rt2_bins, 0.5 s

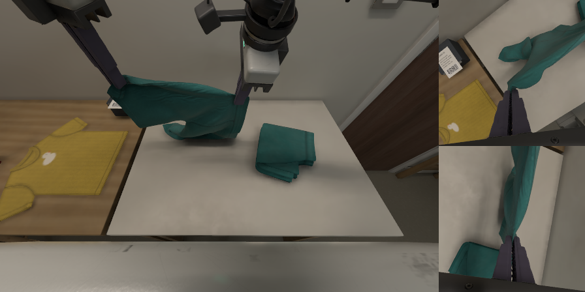R 468 -50 1045, 34 8 -94, 94 -1 34, 3. L 451 223 1105, 14 0 -99, -45 -89 -7, 3. Base. Head 0 54. Camera 143 0 1291, 58 0 -81, 0 -100 0

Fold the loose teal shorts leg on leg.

0 103 128 118 128 136 127 254 100 128 116 129 135 111 254 128 128 128 128 128
